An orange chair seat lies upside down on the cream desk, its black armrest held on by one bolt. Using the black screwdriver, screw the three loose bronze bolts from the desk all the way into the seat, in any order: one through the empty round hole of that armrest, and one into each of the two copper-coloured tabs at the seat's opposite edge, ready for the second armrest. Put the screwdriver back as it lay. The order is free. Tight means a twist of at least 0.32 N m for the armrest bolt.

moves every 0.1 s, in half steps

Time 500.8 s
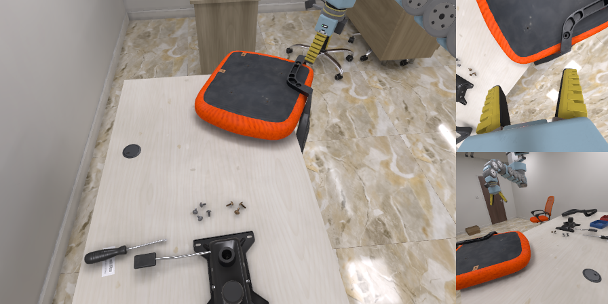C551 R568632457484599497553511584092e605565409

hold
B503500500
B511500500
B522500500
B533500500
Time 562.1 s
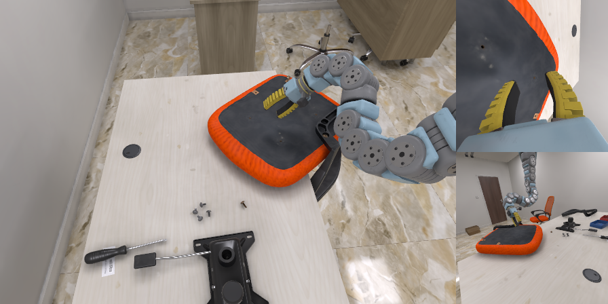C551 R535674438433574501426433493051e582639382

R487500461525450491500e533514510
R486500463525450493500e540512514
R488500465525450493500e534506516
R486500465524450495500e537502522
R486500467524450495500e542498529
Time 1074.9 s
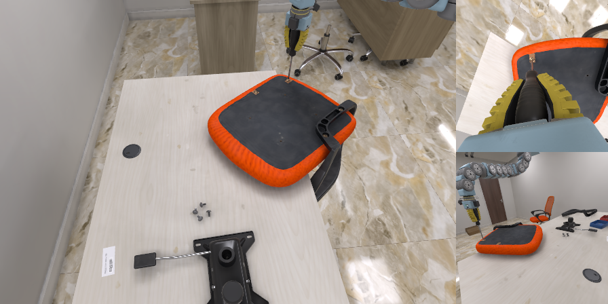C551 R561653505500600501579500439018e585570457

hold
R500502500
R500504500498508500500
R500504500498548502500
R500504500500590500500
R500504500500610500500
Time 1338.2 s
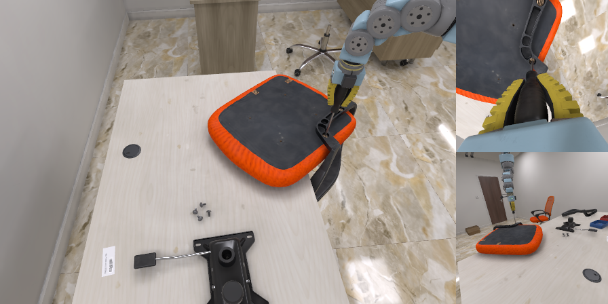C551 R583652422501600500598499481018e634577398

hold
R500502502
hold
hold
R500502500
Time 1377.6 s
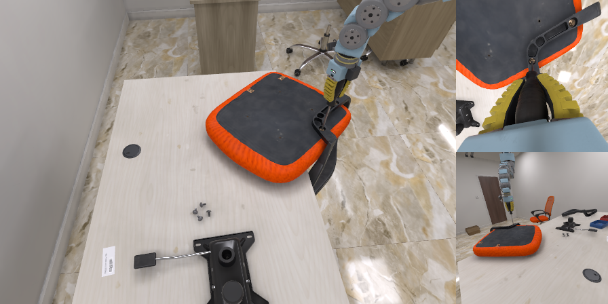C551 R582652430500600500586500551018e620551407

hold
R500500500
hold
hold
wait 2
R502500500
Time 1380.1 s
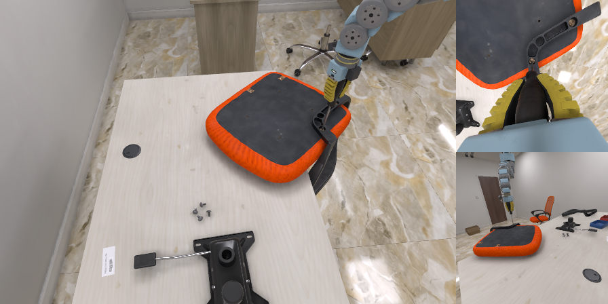C551 R582652430500600500586500551018e620551407

hold
hold
hold
hold
R498500498
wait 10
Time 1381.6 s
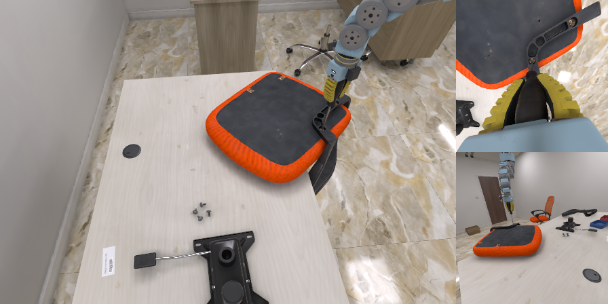C551 R582652430500600500586500551018e620551406

R500502498500502500500
R500502498500514500500
R500502500500520500500
R500502502498490500500
R500502500500458500500
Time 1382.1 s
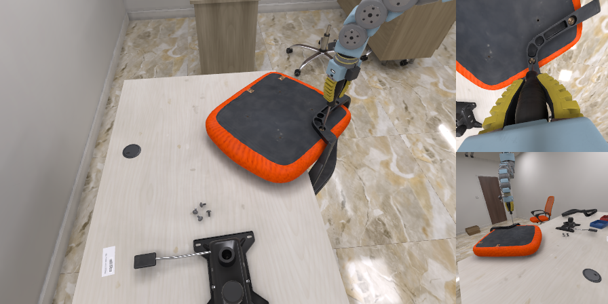C551 R582652430500600500585500552018e620552407

R504502500500478502500
R500500500500512500500
R502500500500516500500
hold
hold
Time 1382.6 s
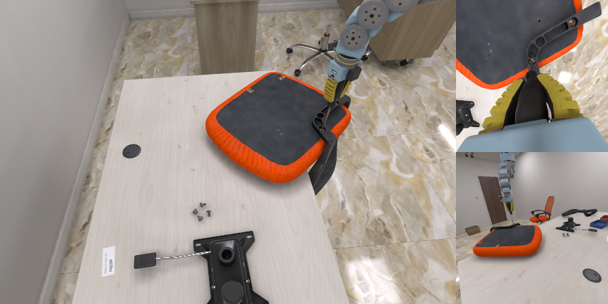C551 R582652430500600500586500551018e620551407

hold
R500502500
R500502500
R500502500
R500502500
hold
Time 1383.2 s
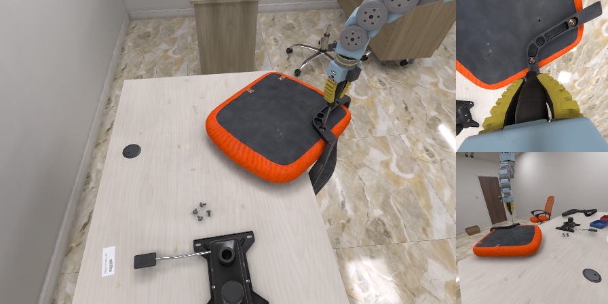C551 R582653430500600500586500551018e620552407

hold
R500500500500532500500
R500500500500566500500
R500502500500576500500
R500502500500576500500
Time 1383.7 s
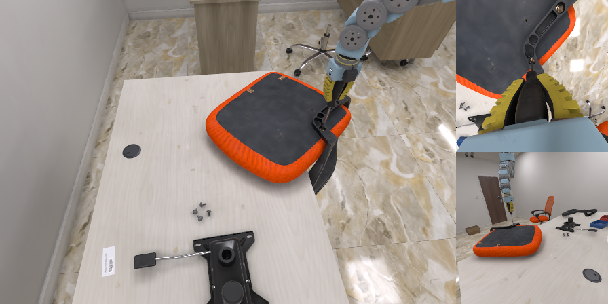C551 R582653430500600500599500513018e620552406

R502502500500576500500
R502502500500574500500
R500502500500574498500e498518480
R498502500500576498500
R500502498502576500500
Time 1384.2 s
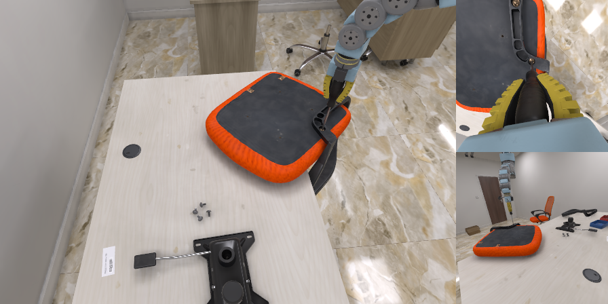C551 R582653430500600499583499444018e619554402

R502502500502576500500
R502502500500576500500
R500502500500576500500
R500502500500576500500
R502502500500576500500
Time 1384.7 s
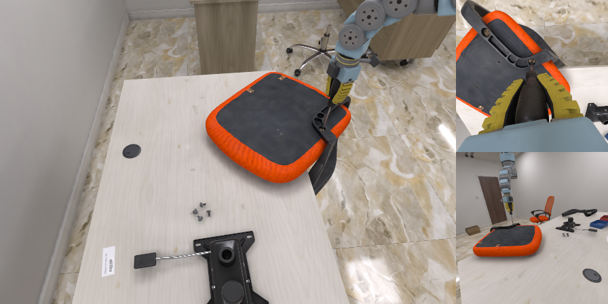C551 R583653430500600500523500403018e620558398

R502502500500576500500
R498502500500576498500
R498502500500574498500
R500502498502574500500
R500502496502576500500
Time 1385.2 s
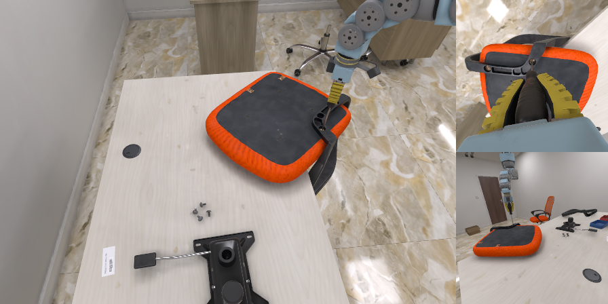C551 R583653430500600500452500412018e621563396

R500502498500576500500
R502502498500576502500
R500502498500576500500
R502502498500576500500
R500502500500576500500
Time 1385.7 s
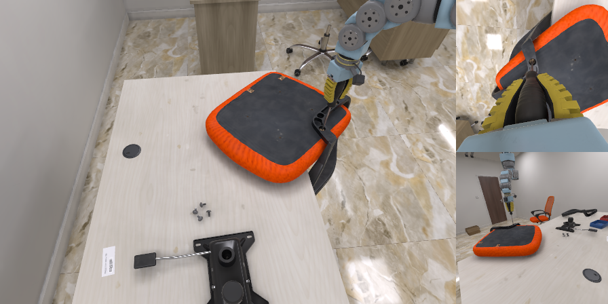C551 R583653429500600500406500467018e622564394

R500502498500576500500
R500502500500576500500
R500502502498576500500
R500502502498576500500
R500502500500576500500
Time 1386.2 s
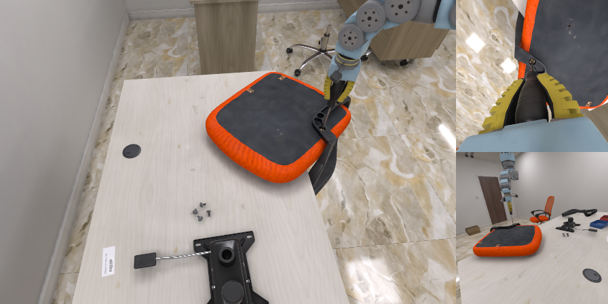C551 R582653430500600500408500539018e622564395

R500502498500576500500
R500502498500576500500
R500502498500570500500
R502502498500542500500
R502502500500514500500
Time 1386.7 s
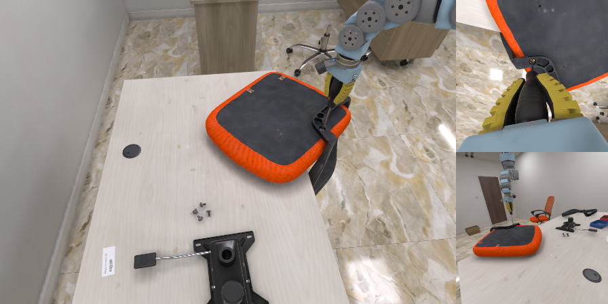C551 R582653429500600500448499586018e621564394

hold
hold
R500502500
R498500502
R498500504
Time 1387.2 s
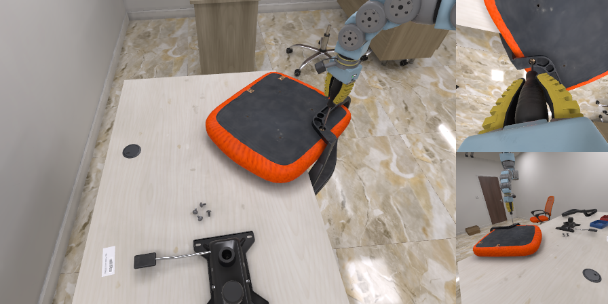C551 R582653429500600500449500586018e621564394

R497500506
hold
hold
R500500502500500500500
hold
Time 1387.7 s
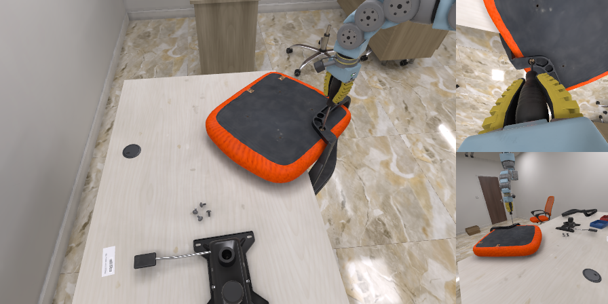C551 R582653430500600500449500586018e622565396

hold
hold
R498500496502454500500
R498500498500406500500e506514495
R498500498500392500500
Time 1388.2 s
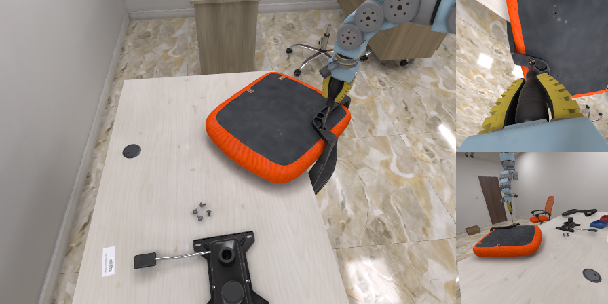C551 R582653430501600500416501555018e622567395

R500500500500394502500
R498500498500396502500e524552501
R500502496502400500500
R502502496500398500500
R500502496498394500500
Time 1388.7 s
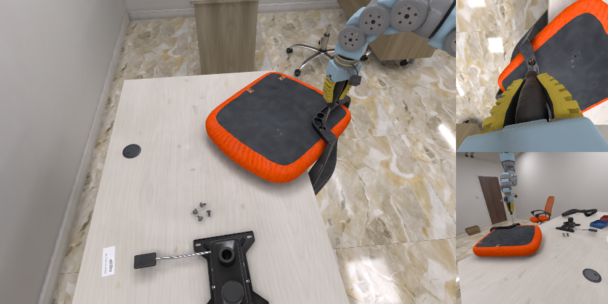C551 R582653429501600500409501459018e628579396

R500500500498392500500
R502500498498392500500
R504500498498392500500
R504500498500392500500
R502500500500390500500
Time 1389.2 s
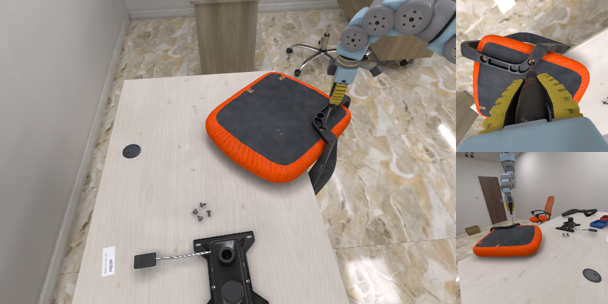C551 R583653428500600501490501400018e631585397

R504500502498392500500
R502500502498392498500
R502500502500392498500
R502498502500392498500
R502498500500390498500
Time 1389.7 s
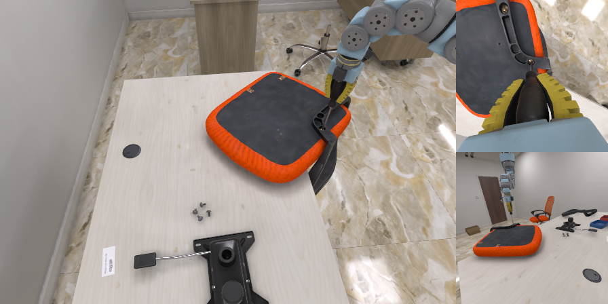C551 R583653429500600501581501442018e632586398

R500500504498394498500
R500500504498396498500
R502498502500394500500
R502500502500394500500
R500500502500426498500
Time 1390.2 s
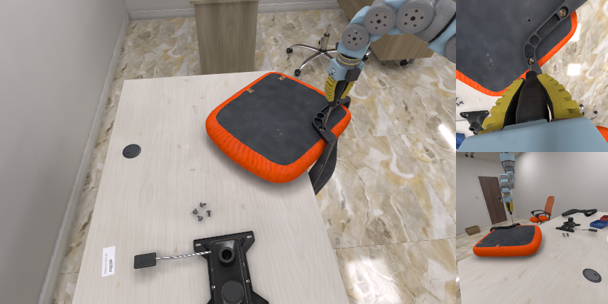C551 R583653430499600500593501536018e632586399

R500500502500470498500
hold
hold
R502498500500546498500
R502498498500592498500
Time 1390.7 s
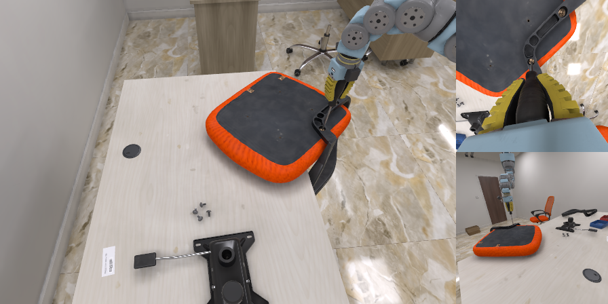C551 R583652430499600500598501519018e632586399

R500500496500606498500
R502500498498604498500
R500500498498606498500
R499500494500608498500
R499498494500608500500
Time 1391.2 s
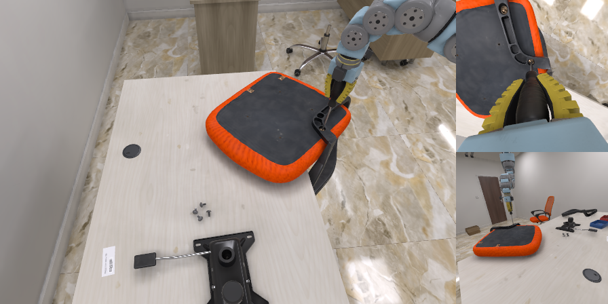C551 R583652429500600501566500425018e631585399

R500498496500608500500
R498500498498608500500
R498500498498608500500
R498498498498608500500
R496498496500604500500
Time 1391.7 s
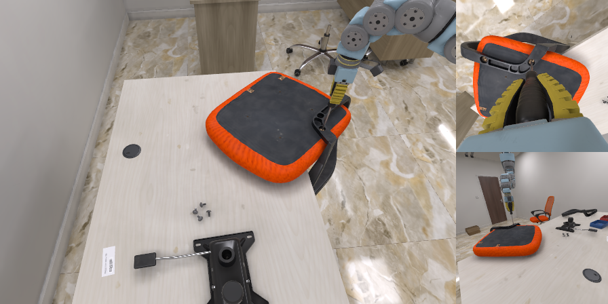C551 R583652429500600500469500405018e631585398

R494498499500580498500e489482495
R498498502498552500500
R498498502498538500500
R500500500500536500500
R496498498500536500500
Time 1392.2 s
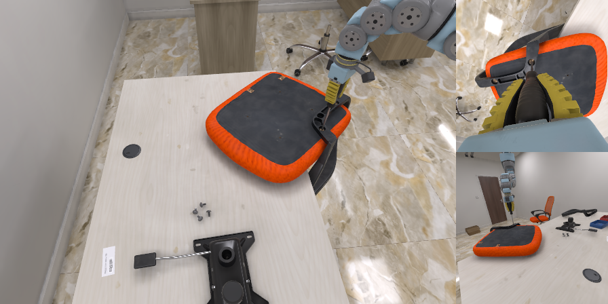C551 R582653429500600500428500430018e630583398

R498498500500538500500
R496498500500562500500e495486493
R498498502500592500500
R498498502500604500500e489472489
R499498506500604500500
